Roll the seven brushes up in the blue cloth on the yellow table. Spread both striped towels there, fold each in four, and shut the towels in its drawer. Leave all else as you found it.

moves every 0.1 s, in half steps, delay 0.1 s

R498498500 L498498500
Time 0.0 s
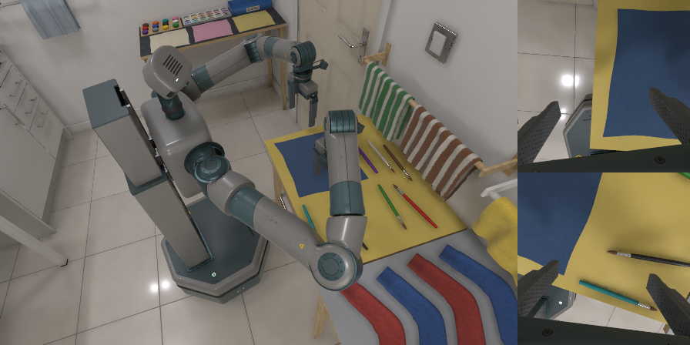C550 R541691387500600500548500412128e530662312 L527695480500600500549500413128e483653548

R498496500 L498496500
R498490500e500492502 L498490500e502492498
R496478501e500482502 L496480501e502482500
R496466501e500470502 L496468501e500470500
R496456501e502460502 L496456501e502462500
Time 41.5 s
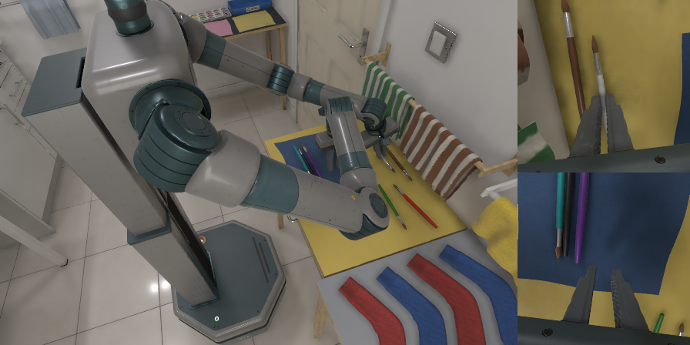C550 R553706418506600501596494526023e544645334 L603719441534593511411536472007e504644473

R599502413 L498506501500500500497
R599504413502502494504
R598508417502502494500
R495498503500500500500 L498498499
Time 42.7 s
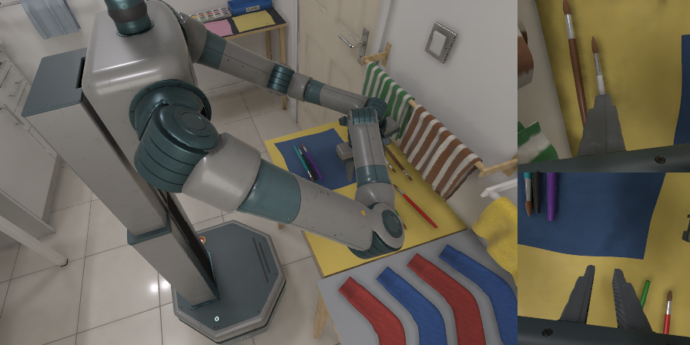C550 R567706406508600502597492525027e547641322 L603718440535593511411536472000e504644473

R517500486 L485482500498498499514
R528502475501502498500 L481476501494490500507
R535502469 L477474499487482500511
R541502462501502496500 L473476500480470502500
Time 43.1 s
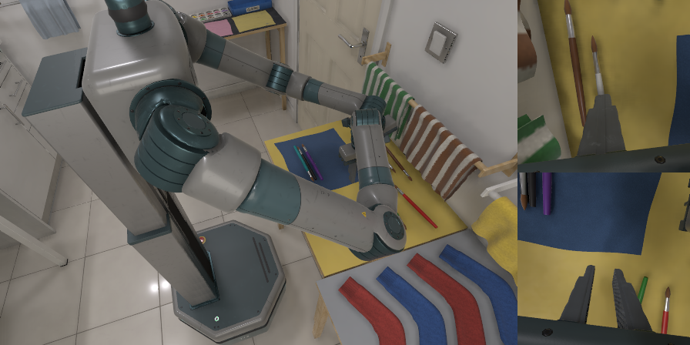C550 R570706405508600502597492524027e547641320 L601716440534593510412536470000e503644474

R546502458 L470478501475464505518
R551500455501502496500 L470480501473460506500
R554500452501502496500 L470482503471458506507
R555500450 L470482503472456504500
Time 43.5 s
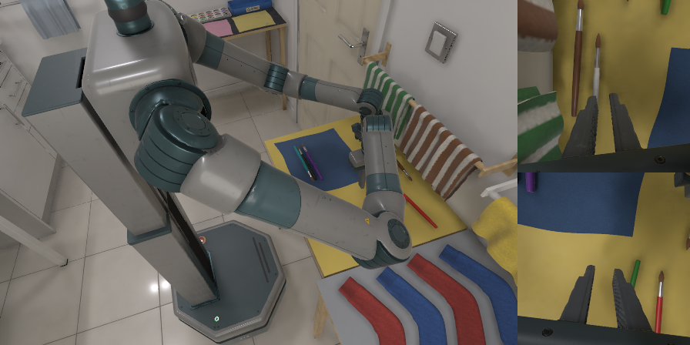C550 R577707398510600502597490523027e548639315 L597713440531595504419529450025e501646477

R555502450501502496500 L467484505472456504500
R555502450 L467484505472456504500
R552504453501502496500 L467484505469456505500
R551506457 L467486505469456505500
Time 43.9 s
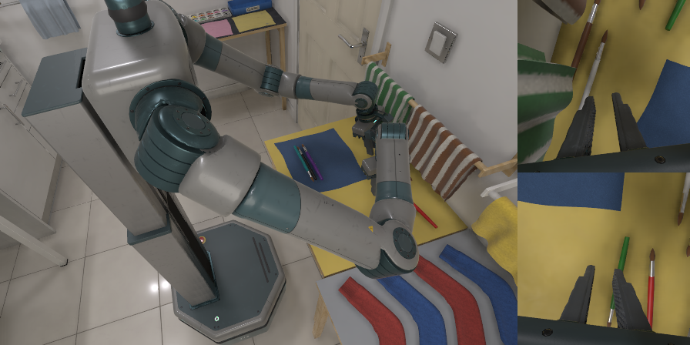C550 R586707390511599503597489522027e548637310 L592710441529596496433518428025e496649480

R543508463501502496500 L467486505469456505504
R536512471 L467488505472456504500
R526516476 L467486505472458504497
R517514486499500498500 L465488504471458506500
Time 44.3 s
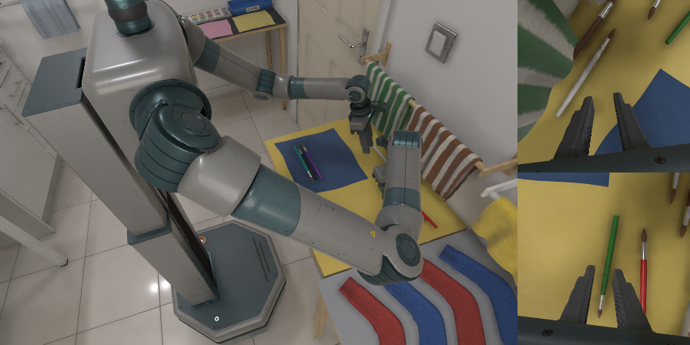C550 R593709385512599503597487521027e549636306 L587708442529595488452503412029e490654482

L465486504471458506500
L467488505471456506500
L467488505472456504500
L467486505470456503500
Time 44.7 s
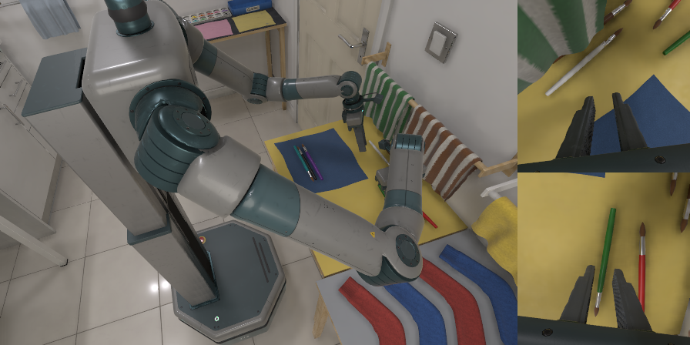C550 R595711384513599503597487522027e548636306 L582707442530593480473488404026e484658483

L467486505470456503500
L467486505469456505500
L467486505471456506500
L467484505471458506500
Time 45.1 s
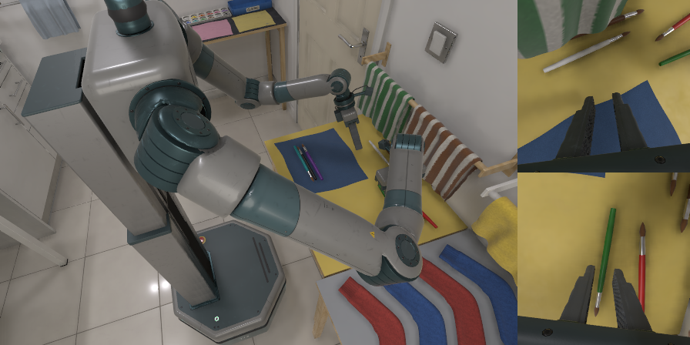C550 R595711384513599503597487522027e548636306 L578705443534590472497471404026e476663483

L470486503474460505500
L476488503480470502500
hold
hold
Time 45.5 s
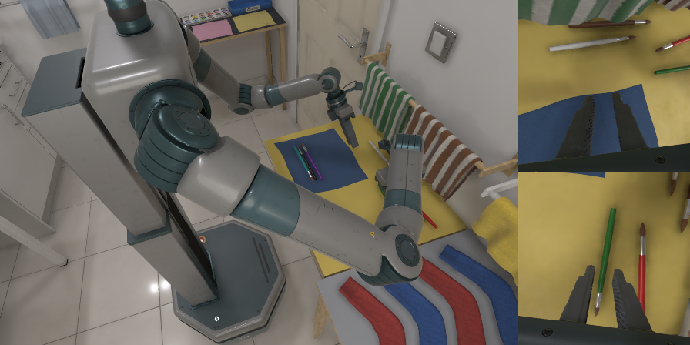C550 R595711384513599503597487522027e548636306 L573703443538587468516459410026e468668481

hold
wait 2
L498498499
R498496501e504502501 Le507502504
Re506506500 Le511510505
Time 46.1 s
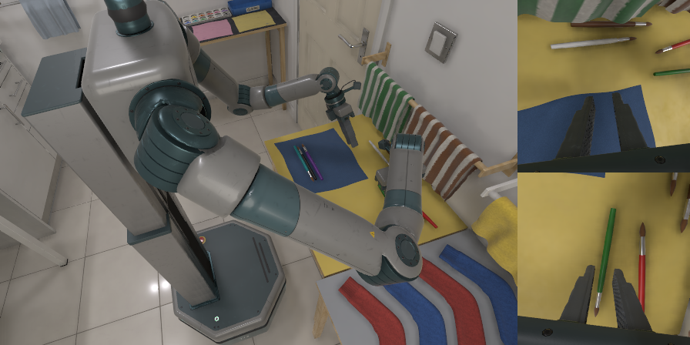C550 R595711384513599503597487522027e548636306 L573703444538586467518458411026e467669481

R498496499e509514498 L498496499e513518506
Re509520497 Le515526507
Re509526497 Le519532506
Re512530495 Le521536506
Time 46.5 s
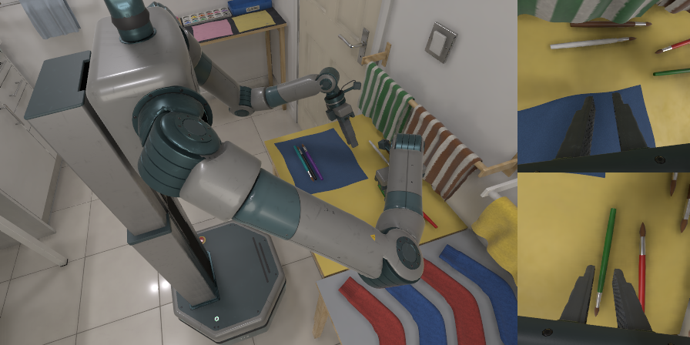C550 R595711384513599503597486522027e549638305 L573703443538586467518458411026e468671482

Re511532497 Le523540507
Re513532498 Le525540508
Re513532498 Le523538507
Re511530499 L500498500e524534505
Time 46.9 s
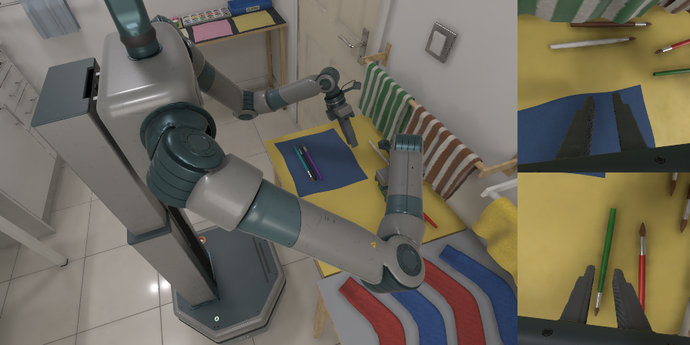C550 R595711384513599503597486522027e551642304 L573703443538586467518458411026e471677483

Re508526500 Le520530504
R498500501e508520502 L498500499e516524503
R498500501e506514502 Le512516502
R498500501500500500500
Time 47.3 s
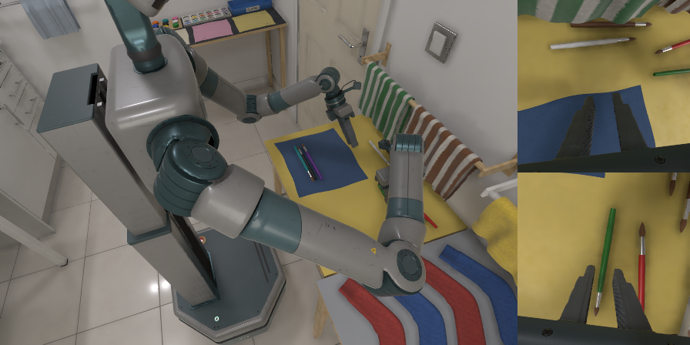C550 R595711384513599503597486522027e552647303 L573703443538586467518458411026e473682484

hold
hold
R498500499 L498500499498498501500
R500508500 L500504500489490509500
R501520498 L501508498478482516500
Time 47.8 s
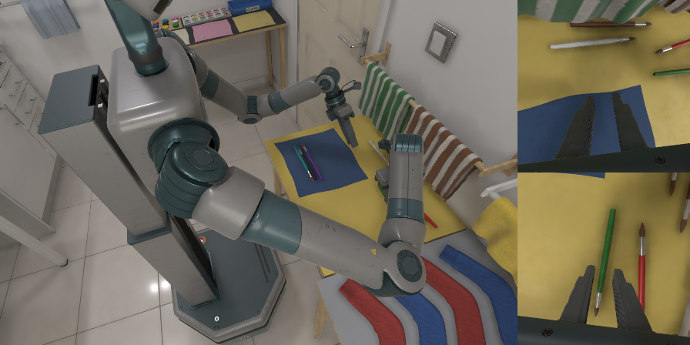C550 R595711384513599503597486522027e553647303 L573703443538586467518458411026e474684484

R502532499 L502512499470476522500
R504538499 L505512497465472525500
R506538502501500498500 L507512496465472525500
R504532499 L507510496465470525500
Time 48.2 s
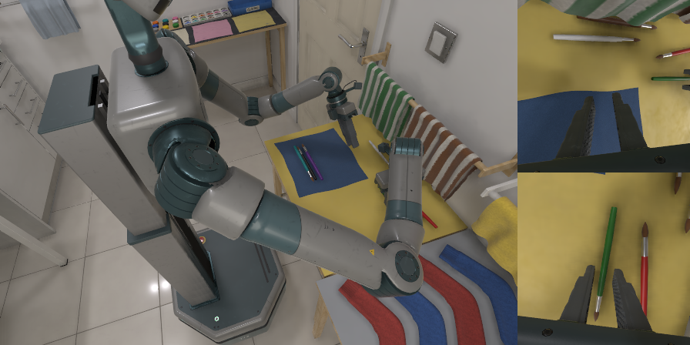C550 R595715383513599503597487522027e552649304 L574704443534585460532449420026e475684481

R502522499 L508508494465470525500
L508508494465470527500
L510508495465470527500
R498500499500500500497 L510508495465470527500
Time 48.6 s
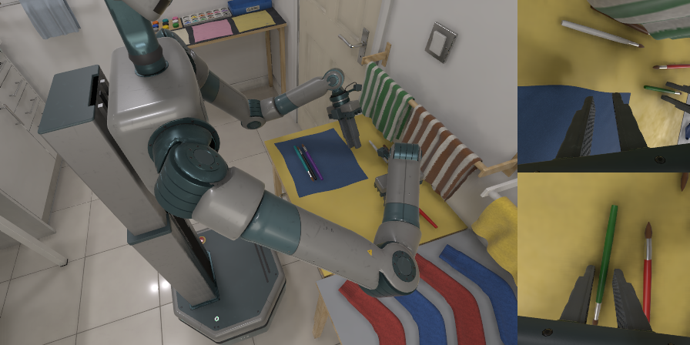C550 R596719384514599503597486522027e551651304 L575706443530581449551441437026e477685477

L512508495465470527500
R500500500500500500497 L512506495465472525500
R498500499500500500497 L512506495465472525500
L512506495465470525500
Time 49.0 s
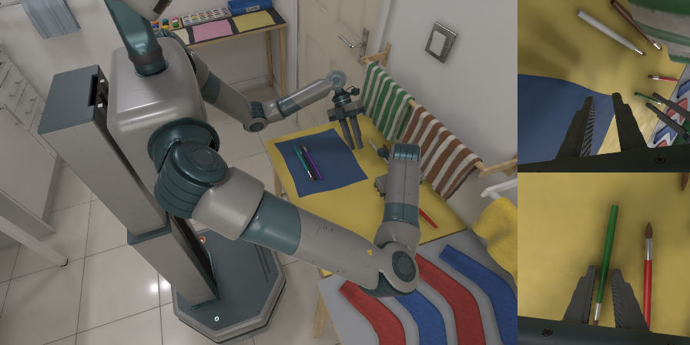C550 R596719384513599503597486522023e551651304 L577708442527574438568440459026e479685474

R498500499500500500497 L512506495465470527500
L511506493465470527500
R498500499500500500497 L511506493465470527500
L511506493465470525500
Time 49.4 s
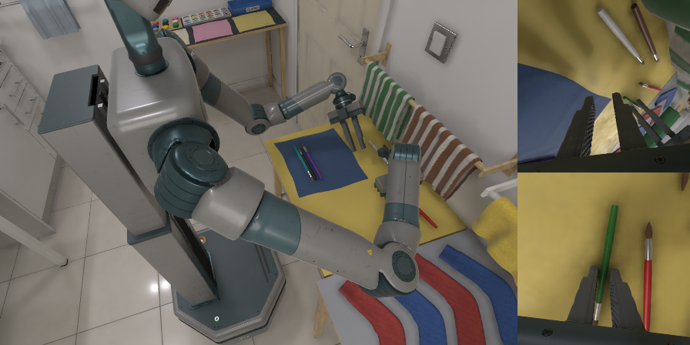C550 R596719384513599503597486522018e551651304 L579709441528565429581445482026e480686470

R498500499501500498497 L512506493465470525500
L512508495465470525500
R498498499500500500497 L512506495465470527500
L510508495465470527500
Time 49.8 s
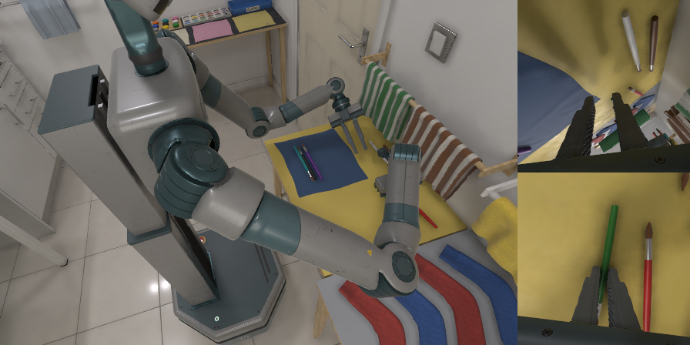C550 R596719384514599503597486522012e551651304 L582710440532554422589455505026e480687466

L510506495465470527500
L510506495465470527500
L511506493465470525500
L514508494466472523500
